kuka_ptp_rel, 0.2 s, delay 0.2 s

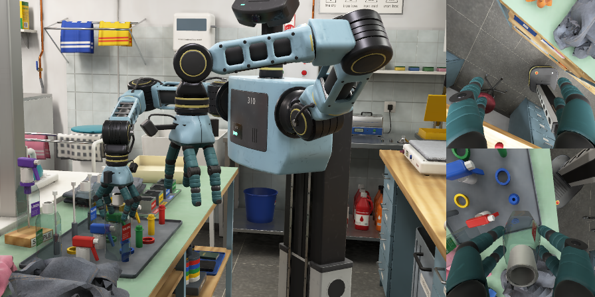R joints 93 57 -109 120 -97 75 113, 403 -203 165, 0 0 -100, -64 77 0, 50, tips 19 -31 131, 19 35 131, -19 34 131, -19 -33 131. L joints -13 126 14 105 -56 80 -69, 429 368 362, 0 0 -100, 0 -100 0, 112, tips 19 66 131, 19 -66 131, -19 -66 131, -19 66 131. Torso joints 838. Base. Camera 816 1276 599, -44 -88 -16, -90 44 2

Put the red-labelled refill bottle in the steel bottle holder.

R: PTP_REL {A1 0.97, A2 9.23, A3 0.46, A4 1.85, A5 0.12, A6 2.62, A7 -8.24}
R: GRIP(34.9)
L: PTP_REL {A1 -0.05, A2 0.00, A3 0.01, A4 -0.05, A5 0.01, A6 0.00, A7 -0.04}
